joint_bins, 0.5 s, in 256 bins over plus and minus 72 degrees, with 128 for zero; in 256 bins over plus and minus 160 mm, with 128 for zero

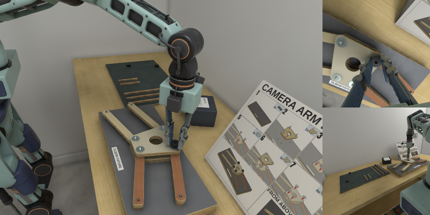R joints 31 65 -23 49 22 69 87, 548 -429 100, 0 1 -100, 69 -72 0, 23. Torso joints 440. Base. Camera 302 -897 541, 33 78 -53, 93 -36 5

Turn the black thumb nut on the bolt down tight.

125 128 122 130 135 128 168 29 128 128 128 128
